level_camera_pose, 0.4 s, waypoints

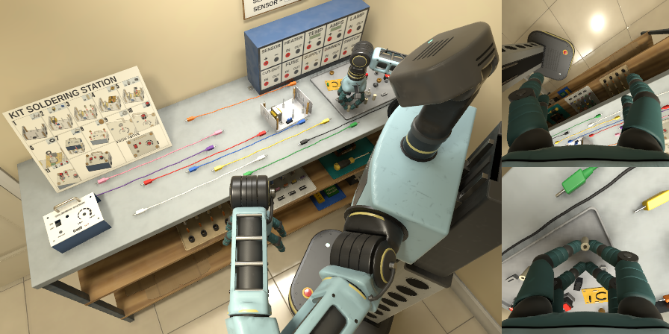R 322 935 883, 0 100 0, -100 0 4, 6, tips 19 -12 131, 19 11 131, -19 6 130, -19 -6 130. L -31 747 283, -1 100 0, -99 -1 14, 112, tips 19 66 131, 19 -66 131, -19 -66 131, -19 66 131. Base. Camera 963, -4 84 54, 100 5 0
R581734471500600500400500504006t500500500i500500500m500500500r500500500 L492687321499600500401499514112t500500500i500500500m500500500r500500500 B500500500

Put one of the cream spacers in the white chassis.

R581731471500600500400500504000t500512494i500480490m500484491r500516491
